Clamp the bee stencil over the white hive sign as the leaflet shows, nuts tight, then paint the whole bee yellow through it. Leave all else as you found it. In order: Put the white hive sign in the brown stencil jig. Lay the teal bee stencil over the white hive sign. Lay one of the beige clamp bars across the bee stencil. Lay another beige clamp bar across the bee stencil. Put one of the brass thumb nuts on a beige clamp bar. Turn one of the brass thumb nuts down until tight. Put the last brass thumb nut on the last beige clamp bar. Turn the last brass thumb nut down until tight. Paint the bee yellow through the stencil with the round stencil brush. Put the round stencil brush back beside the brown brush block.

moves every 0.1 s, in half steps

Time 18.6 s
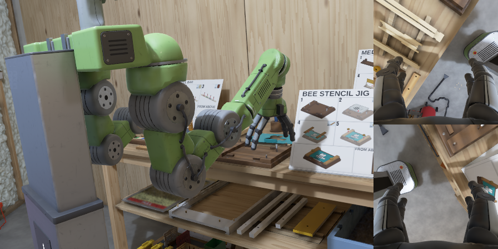C512 R560580543494598518593499536126t518426647i518574647m482574647r482426647e514552484 L483583634511599508485509402126t518574647i518426647m482426647r482574647e443557570

R499498498 L499498498
E510506
E535521
E568540
L499498496 E598557
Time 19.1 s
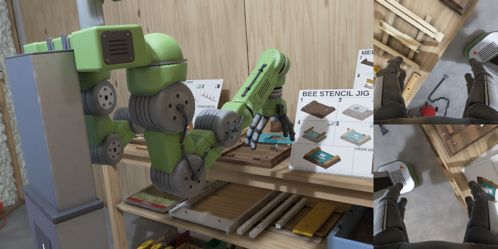C512 R560580543494598517593499536126t518426647i518574647m482574647r482426647e514552484 L483583634511599508485509402126t518574647i518426647m482426647r482574647e443557570

E611565
E604561
R499500496 E578546
hold
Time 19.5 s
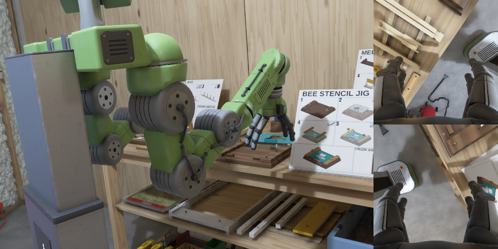C512 R560580543494598517593499536126t518426647i518574647m482574647r482426647e514552484 L483583634511599508485509402126t518574647i518426647m482426647r482574647e443557570

hold
hold
hold
hold
hold
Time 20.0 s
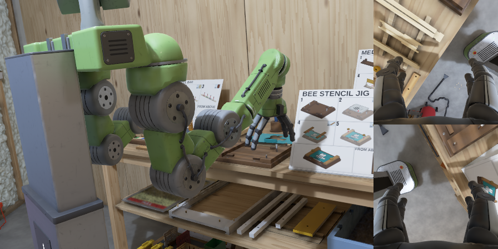C512 R560580543494598517593499536126t518426647i518574647m482574647r482426647e514552484 L483583634511599508485509402126t518574647i518426647m482426647r482574647e443557570

hold
L482500511502506502500
L461502526506512504500
L438504543510520506500
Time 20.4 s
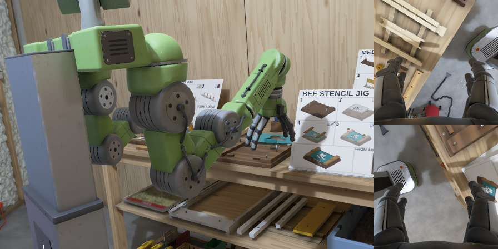C512 R560580543494598517593499536126t518426647i518574647m482574647r482426647e514552484 L478584638510599510479512403126t518574647i518426647m482426647r482574647e442557570

L420506554512524507500
L406506558512528509500
L402504558515530511500
L400504554515530513500
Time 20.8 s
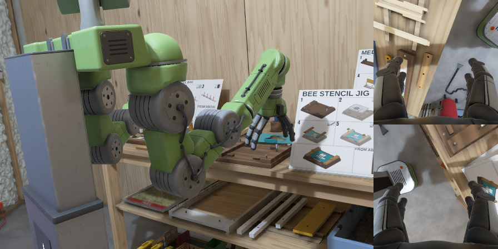C512 R560580543494598517593499536126t518426647i518574647m482574647r482426647e514552484 L459585651506598517459518411126t518574647i518426647m482426647r482574647e436559574

L398504551515530513500
L394504545513530513500
L392502541513530513500
L391502535513530515500
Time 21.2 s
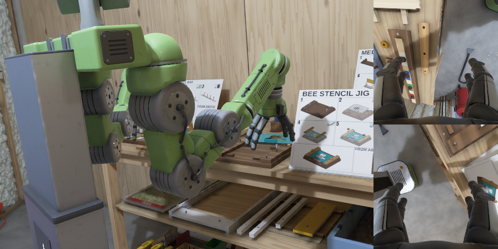C512 R560580543494598517593499536126t518426647i518574647m482574647r482426647e514552484 L437586661502597524439520424126t518574647i518426647m482426647r482574647e429561578

L391502529513532515500
L389502521511532516500
L387500517509534518500
L388490509507542522500
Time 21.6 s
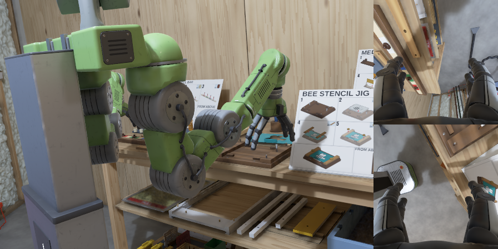C512 R560580543494598517593499536126t518426647i518574647m482574647r482426647e514552484 L414587667498595531420517443126t518574647i518426647m482426647r482574647e420562579

L390476503507552526500
L402460494503562530500e466482502
L413448488497568532500e470480509
L421442483496570534500e470474511
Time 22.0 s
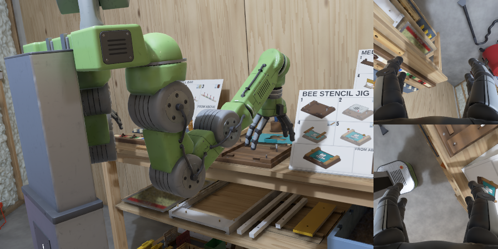C512 R560580543494598517593499536126t518426647i518574647m482574647r482426647e514552484 L394579666493594534401498485126t518574647i518426647m482426647r482574647e413559579

L423442483494572534500
L427444483493570532500e472466507
Re500502502 L431448485493564530500e472470507
L445460486495550524500
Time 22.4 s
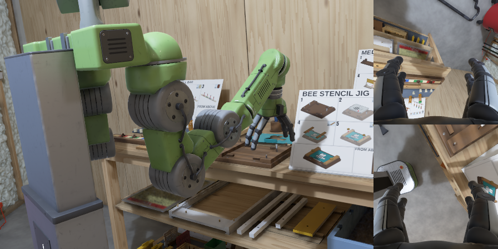C512 R560580543494598517593499536126t518426647i518574647m482574647r482426647e514552484 L379568664489593534408477532126t518574647i518426647m482426647r482574647e407552581

L464470490497536518500
L482482493498520510500
L494492496
hold
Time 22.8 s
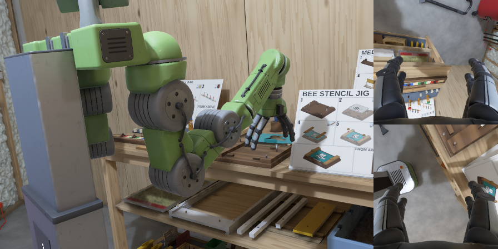C512 R560580543494598517593499536126t518426647i518574647m482574647r482426647e514552484 L375565663488593535414472544126t518574647i518426647m482426647r482574647e405549580

hold
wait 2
L500496494
hold
hold
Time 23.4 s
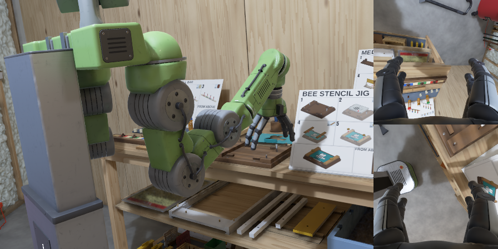C512 R560580543494598517593499536126t518426647i518574647m482574647r482426647e514552484 L375565663487593535414472543126t518574647i518426647m482426647r482574647e405549580

hold
B500501498
B502504491
B505510481
B507515470
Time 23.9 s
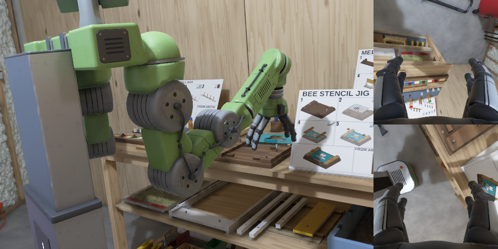C512 R561580541495598518594499533126t518426647i518574647m482574647r482426647e514552484 L380565665489593535415472545126t518574647i518426647m482426647r482574647e407549583

B509520460
B512524451
B514528443
B516531435
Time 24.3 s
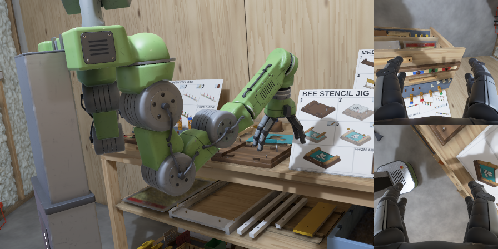C512 R566580535497598518598499521126t518426647i518574647m482574647r482426647e512552484 L403565682493593536422472556126t518574647i518426647m482426647r482574647e419549596

B518535429
B520537424
B521539419
B521540416
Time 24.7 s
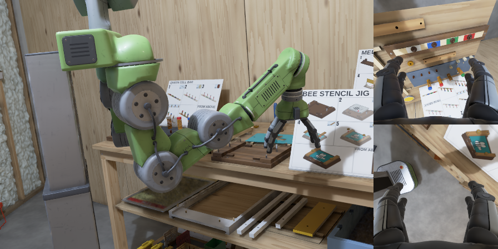C512 R573580523501598518600499499126t518426647i518574647m482574647r482426647e509552484 L445565702501593537436472572126t518574647i518426647m482426647r482574647e443549614

B521541415
B521540416
B522540417
B521539420
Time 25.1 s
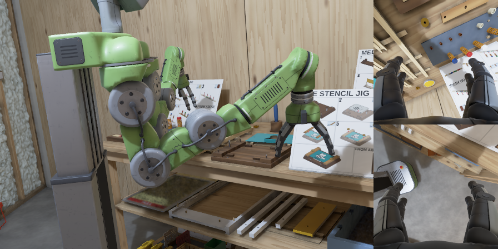C512 R577580507506598517597499475126t518426647i518574647m482574647r482426647e505552485 L496565712510593535455472585126t518574647i518426647m482426647r482574647e472549627

B519537424
B518534429
B516531435
B514528443
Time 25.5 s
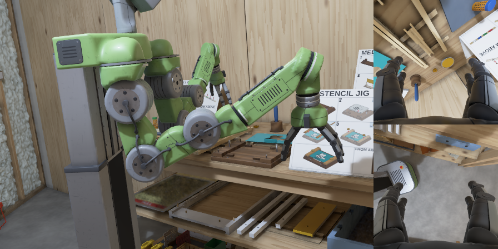C512 R578580493509598516590499455126t518426647i518574647m482574647r482426647e503552487 L541565710517593533474472593126t518574647i518426647m482426647r482574647e500549632

B511523452
B509519461
B507514470
B505510481
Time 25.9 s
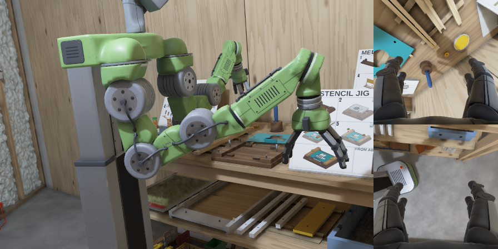C512 R577580485511598515584499445126t518426647i518574647m482574647r482426647e501552488 L566565705521593530485472595126t518574647i518426647m482426647r482574647e516549633

B502504492
R497498498 B500501497
B500501498
B501502497
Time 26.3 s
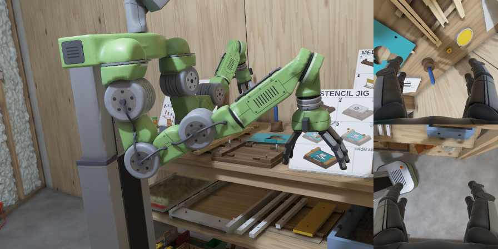C512 R576580484511598515583499444126t518426647i518574647m482574647r482426647e501552488 L569565704521593530487472595126t518574647i518426647m482426647r482574647e518549633

B501503495
B501503493
B502504492
B503505491
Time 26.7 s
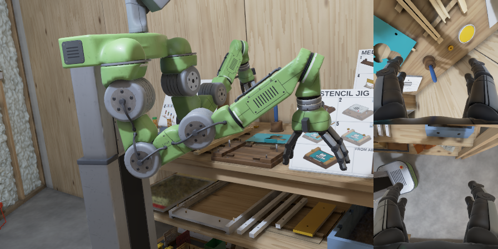C512 R576580483511598514582499442126t518426647i518574647m482574647r482426647e501552489 L573565703522593530489472595126t518574647i518426647m482426647r482574647e521549633

B503506489
B502506487
B503507486
B503507486
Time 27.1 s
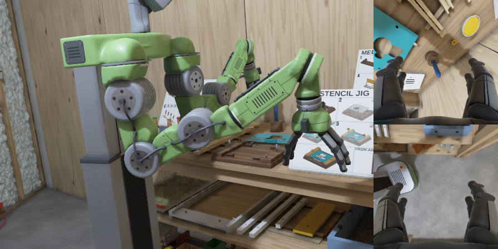C512 R576580481512598514579499439126t518426647i518574647m482574647r482426647e501552489 L580565701523593529492472596126t518574647i518426647m482426647r482574647e526549632

B504508485
B504508484
B504509483
B504509482
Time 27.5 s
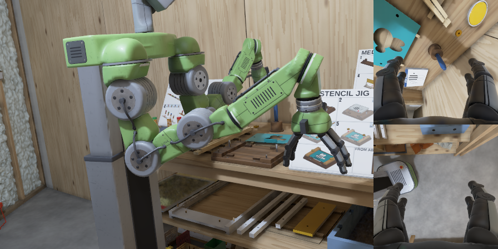C512 R575580478512598513577499436126t518426647i518574647m482574647r482426647e501552490 L590565697524593528496472596126t518574647i518426647m482426647r482574647e532549632

B504509481
B504509481
B504509482
B504509482
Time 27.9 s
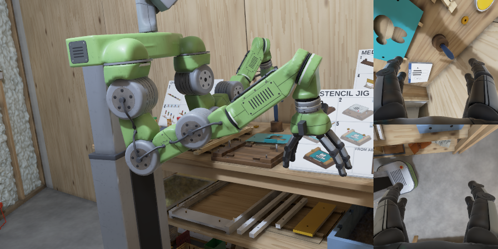C512 R574580475513598513573499432126t518426647i518574647m482574647r482426647e500552490 L600565693526593526501472596126t518574647i518426647m482426647r482574647e539549630

B504509482
B504509481
B504509482
B504508483
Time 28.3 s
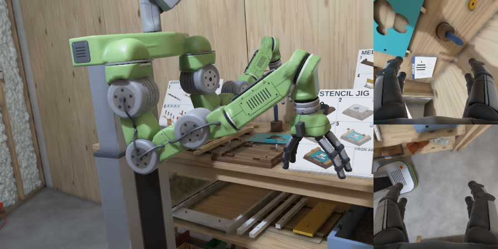C512 R572580471514598512569499428126t518426647i518574647m482574647r482426647e500552491 L610565688527593525506472596126t518574647i518426647m482426647r482574647e546549629

B504508484
B504508484
B503508485
B503507486
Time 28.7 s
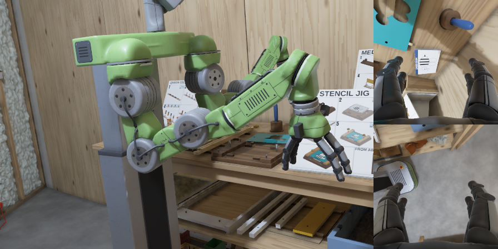C512 R571580469514598511566499425126t518426647i518574647m482574647r482426647e499552491 L619565683528593524511472595126t518574647i518426647m482426647r482574647e552549627

B503506488
B503505489
B502505490
B502504491
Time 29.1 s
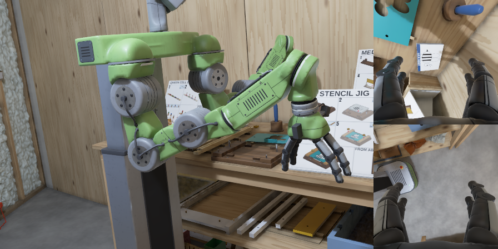C512 R570580467515598511563499423126t518426647i518574647m482574647r482426647e499552492 L625565680529593523514472595126t518574647i518426647m482426647r482574647e556549626

B501504493
B501503495
B501502496
hold
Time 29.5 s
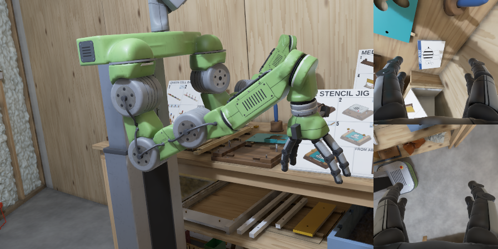C512 R570580466515598511562499422126t518426647i518574647m482574647r482426647e499552492 L628565678529593522516472595126t518574647i518426647m482426647r482574647e558549625

hold
hold
hold
hold
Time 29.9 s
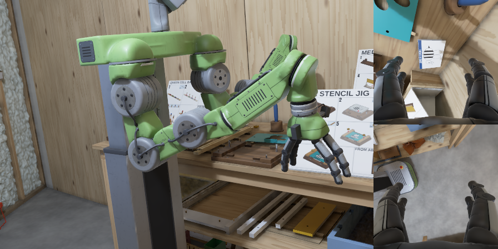C512 R569580465515598511562499422126t518426647i518574647m482574647r482426647e499552492 L628565677529593522516472595126t518574647i518426647m482426647r482574647e558549625

hold
hold
hold
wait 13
Lt500503499i500497499m500497499r500503499
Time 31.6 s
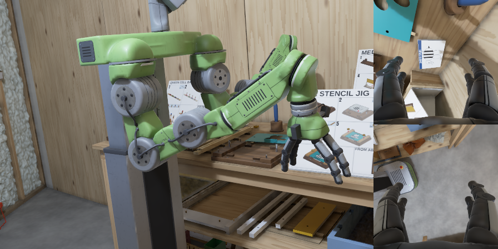C512 R569580466515598511562499422126t518426647i518574647m482574647r482426647e499552492 L628565678529593522516472595126t518574647i518426647m482426647r482574647e558549625

Lt500512493i500488494m500488494r500512494
Lt500521486i500479487m500479487r500521487
Lt500523483i500476484m500476484r500524484
Lt500517487i500482487m500482487r500518487
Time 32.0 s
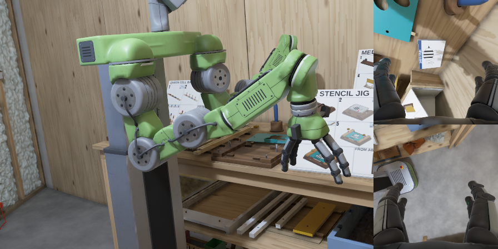C512 R569580466515598511562499422126t518426647i518574647m482574647r482426647e499552492 L628565678529593522516472595126t518597632i518404634m482404634r482596634e558549625

Lt500508493
Lt500502497
hold
L498500499t500498501i500502501m500502501r500498501
L506512502498500501500t500493506i500508505m500508505r500492505
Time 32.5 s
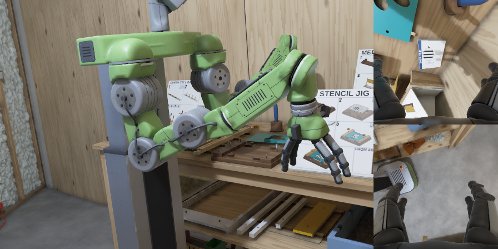C512 R569580466515598511562499422126t518426647i518574647m482574647r482426647e499552492 L628565678529593522516472595126t518601627i518399629m482399629r482601629e558549625

L519530505495502505500t500488510i500513508m500513508r500487508
L537556510492504508500t500488509i500513508m500513508r500487508
L550578513486506513500t500487510i500512508m500512508r500488508
L558592515483506516500t500497502i500503501m500503501r500497501
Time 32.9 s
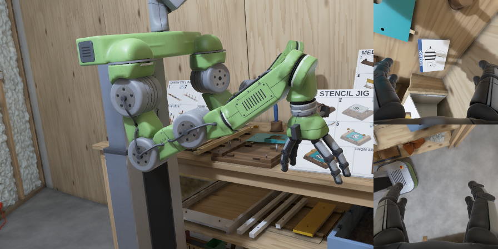C512 R569580466515598511562499422126t518426647i518574647m482574647r482426647e499552492 L635576679523596515520480596126t518587638i518413638m482413638r482587638e565550629

L562594516481506518500t500489505i500516507m500516507r500484507
L556590515481506518500t500498501i500502502m500502502r500498502
L546584512481504516500t500494503i500509504m500509504r500491504
Re502498501 L529572508487502509500t500505498i500494498m500494498r500506498e544494530
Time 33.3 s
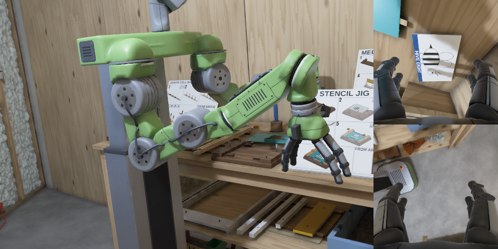C512 R570580466515598511562499422126t518426647i518574647m482574647r482426647e499552492 L647596682509600500525497597126t518581642i518420643m482420643r482580643e579544637

L514554504495502503500t500502499i500500501m500500501r500500501
L502532501t500490504i500517506m500517506r500483506
Lt500499501i500499500m500499500r500501500
L496502499i500496498m500496498r500504498
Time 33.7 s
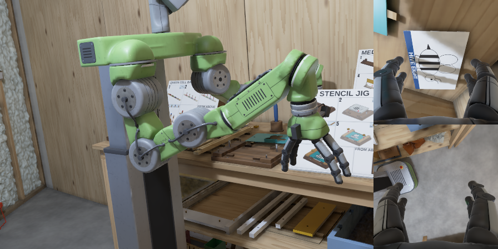C512 R569580466515598511562499422126t518426647i518574647m482574647r482426647e499552492 L649604682507600498526500597126t518576644i518429646m482429646r482571646e581546639

hold
hold
L498508499
L498520499
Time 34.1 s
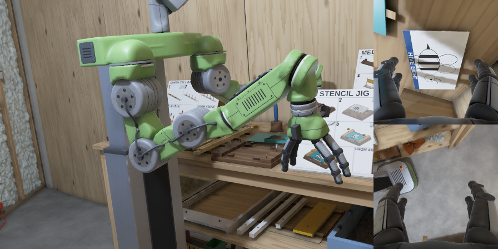C512 R569580466515598511562499422126t518426647i518574647m482574647r482426647e499552492 L649604682508600498526500597126t518582642i518419642m482419642r482581642e581547639

L499526498
L499524498
L499520498
L499518498
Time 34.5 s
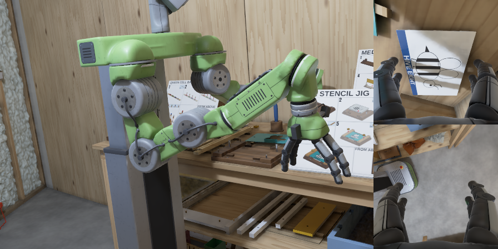C512 R569580466515598511562499422126t518426647i518574647m482574647r482426647e499552492 L650610682508600498526500597126t518582642i518419642m482419642r482581642e581549639

L498510499
hold
L496498499
L496498499498498499500
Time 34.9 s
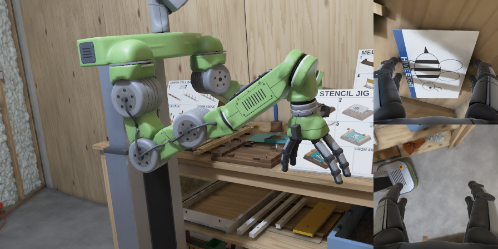C512 R569580466515598511562499422126t518426647i518574647m482574647r482426647e499552492 L650612682508600498526500597126t518582642i518419642m482419642r482581642e581550639

hold
hold
Lt500498501
Lt500492505i500506504m500506504r500494504
Lt500488505i500511505m500511505r500489505
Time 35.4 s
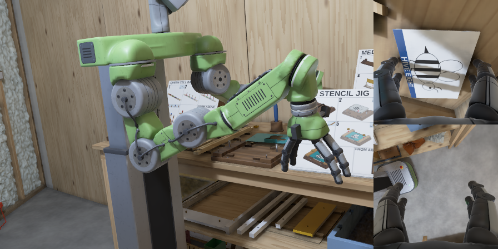C512 R569580466515598511562499422126t518426647i518574647m482574647r482426647e499552492 L650612682508600497525501597126t518579643i518419643m482419643r482581643e582550639

Lt500489503i500512504m500512504r500488504
Lt500493501i500510502m500510502r500490502
Lt500500499i500502501m500502501r500496501
Lt500500501i500512504m500512504r500488504
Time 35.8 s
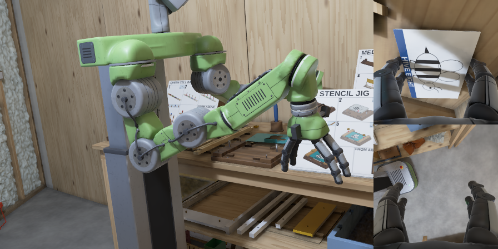C512 R569580466515598511562499422126t518426647i518574647m482574647r482426647e499552492 L650612682508600498525500597126t518572646i518428646m482428646r482572646e582550639

Lt500492503i500524506m500524506r500477506
Lt500486505i500531506m500531506r500470506
Lt500485504i500528505m500528505r500469506
Li500526505r500468506
L496488499
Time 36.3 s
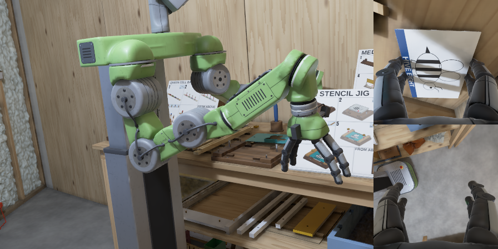C512 R569580466515598511562499422126t518426647i518574647m482574647r482426647e499552492 L650611682508600497525501597125t518572646i518431647m482431647r482571647e582550639

L495472497502500499500
L486450490506500493500
L470436480511500489500
L452436469516500486500
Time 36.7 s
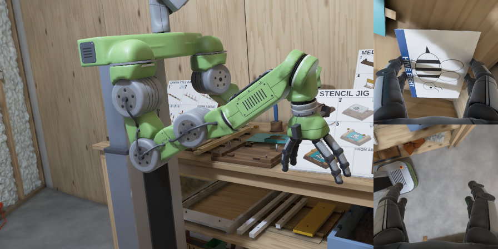C512 R570580466515598511562499422126t518426647i518574647m482574647r482426647e499552492 L648603681512599502525495597125t518572646i518431647m482431647r482571647e577553636

L440446459519500482500
L434460453517500482500
L432470451514500485500
L440478459511500490500
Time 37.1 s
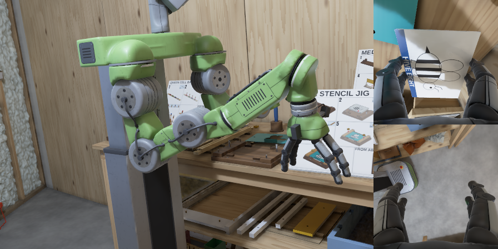C512 R569580466515598511562499422126t518426647i518574647m482574647r482426647e499552492 L635594672525596515523479595125t518572646i518431647m482431647r482571647e561566624

L454488469507500496500
L472494482504500499500
L487498493
hold
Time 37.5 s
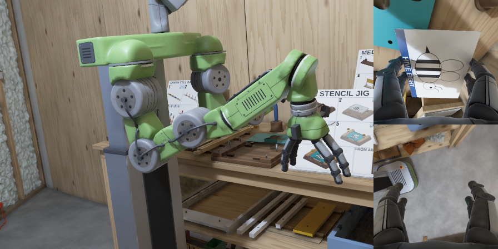C512 R569580466515598511562499422126t518426647i518574647m482574647r482426647e499552492 L629593668528594519522475594125t518572646i518431647m482431647r482571647e555570619

hold
L496496499
R496496499 L496492499
R496486499e502488501 L496484499t500485504m500526505e504494501
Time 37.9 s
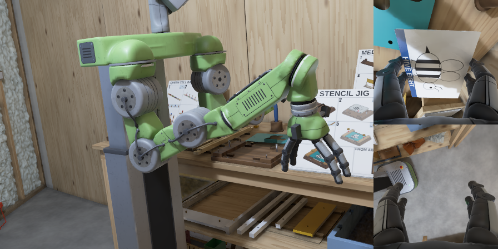C512 R570580466515598511562499422126t518426647i518574647m482574647r482426647e499552492 L629593668527594519523475594125t518572646i518431647m482431647r482571647e555570619

R496472499e502476501 L496472499e503486503
R498468499e502470501 L496466499e504478501
R498470499e502472501 L498468499e502474501
R496472499e502474499 L498470499e500472500
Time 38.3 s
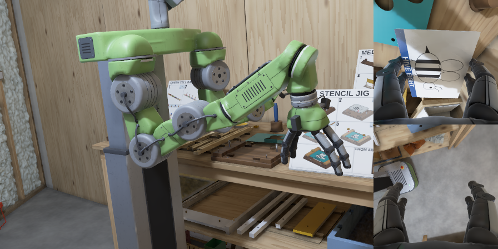C512 R570574466515598511562499422126t518426647i518574647m482574647r482426647e499546492 L629587668527594519522475594125t518572647i518430647m482430647r482571647e556566619

R496470499e500472500 L496468499e500472500
R496470499e502472501 L496466499e500470500
R496470501e502472501 L496466499e500470500
R496472501e502472501 L498470499e500472500
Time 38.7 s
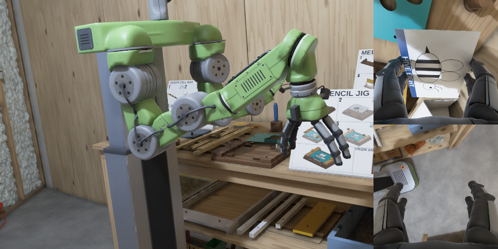C512 R569568466515598511562499422126t518426647i518574647m482574647r482426647e499540492 L629581668527594519523475594125t518572647i518430647m482430647r482571647e556559619

R498468499e502470499 L498466499e502470501
R498466499e502470499 L498466499e500468500
R496468499e500470500 L496466499e500470500
R496472499e500470500 L496468499e500472500
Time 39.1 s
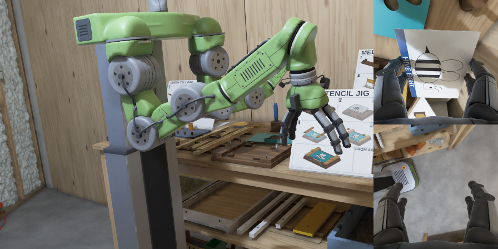C512 R570562466515598511562499422126t518426647i518574647m482574647r482426647e499534492 L629575668527594518523475594125t518572647i518430647m482430647r482571647e556553619

R496468499e502470499 L496464499e500470500
R496468499e502470499 L496466499e500470500
R496470499e502472499 L496470499e500470500
R496470499e502470499 L498468499e500470500
